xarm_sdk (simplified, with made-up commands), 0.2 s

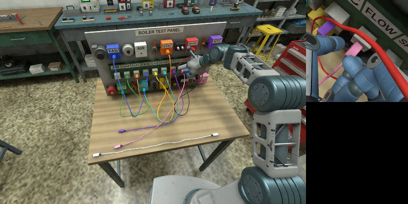R 713 87 184, 48 41 -77, 36 -90 -26, 5, tips 0 -39 157, -23 0 98, 0 -15 134, -1 0 151. Base. Head 9 50. Camera 17 175 697, 64 10 -76, 15 -99 0
arm.set_servo_cartesian([713.3, 87.1, 183.9, -161.4, -35.3, 10.7])
arm.set_gripper_position(28)
arm.move_thumb(0.0, -38.9, 157.4)
arm.move_index(-23.3, 0.0, 98.3)
arm.move_middle(0.0, -14.5, 134.5)
arm.move_ring(-1.1, 0.0, 150.7)
base.move(0.0, 0.0, 0.0)
head.move(8.9, 49.5)

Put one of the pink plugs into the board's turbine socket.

arm.set_servo_cartesian([685.8, 78.5, 201.6, -161.4, -35.3, 10.8])
arm.set_gripper_position(53)
arm.move_thumb(0.0, -38.8, 157.5)
arm.move_index(-23.4, 0.0, 98.3)
arm.move_middle(0.0, -10.5, 139.7)
arm.move_ring(2.3, 0.0, 148.5)
